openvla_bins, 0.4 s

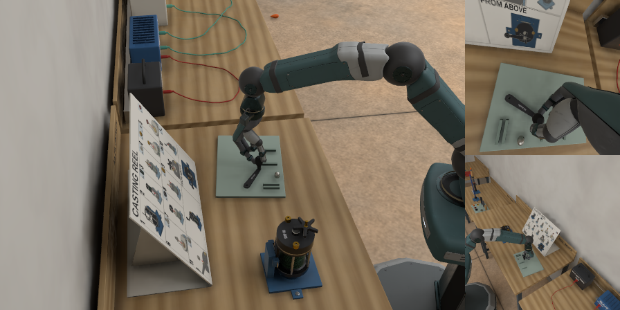R 71 11 1374, 49 83 27, -65 14 75, 11, tips 15 28 124, 15 64 125, 6 44 72. Base. Camera 969, 0 -75 -66

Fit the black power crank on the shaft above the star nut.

130 97 90 128 113 115 0 128 128 128 128 128 128 128 128 125 128 128 128
